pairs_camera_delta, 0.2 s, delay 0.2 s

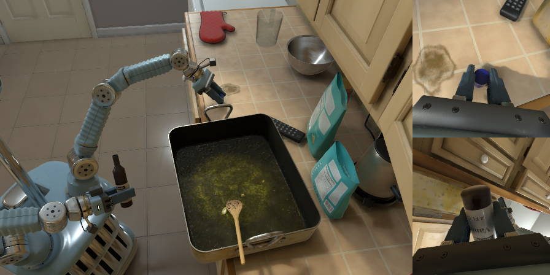R -248 169 1040, 83 -26 49, -53 -14 83, 40. L 58 -161 1312, 71 60 37, -29 72 -63, 25. Camera 1820, 0 -66 -75

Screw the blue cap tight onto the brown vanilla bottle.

R: position x=+0 y=+0 z=+0 rotation rx=+0.1 ry=+0.0 rz=+0.0 grip=-9 | L: position x=-1 y=-2 z=-3 grip=-25
